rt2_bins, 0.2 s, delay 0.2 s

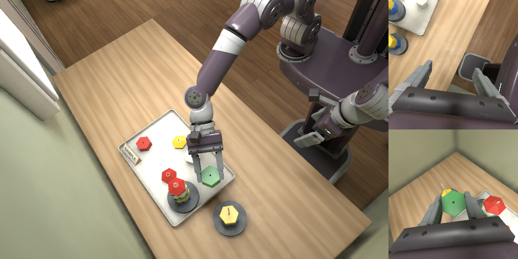R 624 -47 198, 46 61 -64, 80 -61 -1, 51. L 335 60 215, 13 -42 -90, -99 -16 -6, 94. Base. Camera 760 191 923, -24 -45 -86, -73 66 -14

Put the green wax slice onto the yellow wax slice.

0 129 133 128 128 127 129 132 128 128 128 128 128 128 0 128 128 128
